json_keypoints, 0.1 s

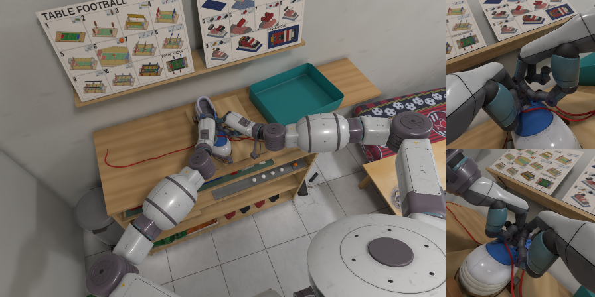R 850 6 869, 53 32 -79, 67 41 62, 0, tips 25 50 133, 31 63 135, 9 56 79. L 870 46 869, 59 -33 -74, -74 16 -66, 0, tips 29 -56 99, 26 -60 154, 8 -54 93. Base. Camera 176 271 1826, 51 -20 -84, -37 -93 0
{"right": {"points": [786.6, -31.8, 963.7, 843.2, 2.3, 863.0, 856.6, 10.6, 875.3], "thumb": [24.7, 49.7, 132.7], "index": [31.5, 63.5, 135.4], "middle": [8.8, 56.1, 78.7]}, "left": {"points": [799.5, 85.7, 958.1, 862.5, 47.8, 862.8, 877.2, 44.6, 875.9], "thumb": [29.4, -55.6, 99.4], "index": [25.8, -59.6, 153.6], "middle": [8.2, -54.5, 93.0]}, "base": [0.0, 0.0, 0.000]}

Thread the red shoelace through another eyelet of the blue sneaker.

{"right": {"points": [780.9, -33.2, 957.4, 845.4, 3.0, 862.4, 856.6, 12.8, 875.8], "thumb": [25.6, 57.6, 128.3], "index": [29.9, 55.2, 129.5], "middle": [8.8, 55.3, 79.5]}, "left": {"points": [800.5, 85.5, 956.3, 863.5, 47.7, 860.9, 878.2, 44.5, 874.0], "thumb": [29.3, -55.7, 99.8], "index": [25.8, -58.5, 153.5], "middle": [8.3, -54.5, 93.6]}, "base": [-0.1, 0.0, 0.000]}
